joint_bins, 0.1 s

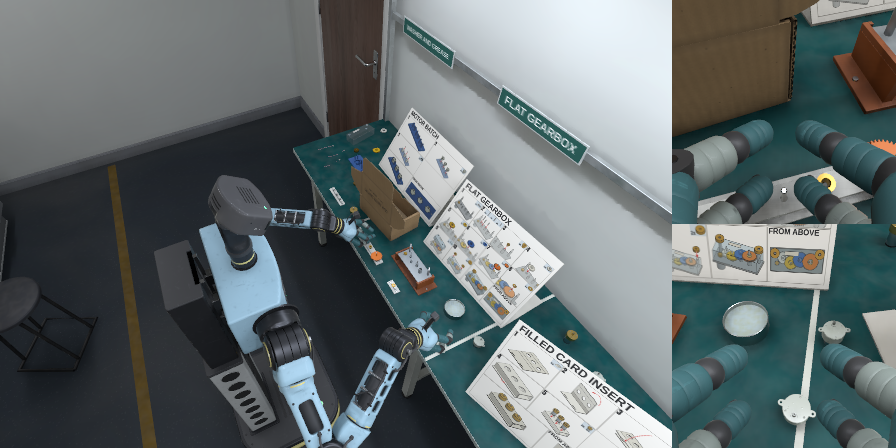R joints -9 51 8 135 39 -64 112, 498 -290 155, 79 14 -60, 17 -98 0, 39, tips 19 -28 131, 19 28 131, -19 28 131, -19 -28 131. L joints 3 44 -26 124 14 -53 124, 518 183 52, 78 -21 -59, -26 -97 0, 12, tips 19 14 131, 19 -14 131, -19 -14 131, -19 14 131. Torso joints 663. Base. Camera 52 -655 1259, 24 60 -76, 91 -42 -4

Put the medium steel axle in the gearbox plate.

128 128 128 128 128 128 128 90 128 128 128 128 128 128 128 128 128 128 128 128 128 128 128 128 128 128 128 27 128 128 128 128 128 128 128 128 128 128 128 128 128 128 128 128
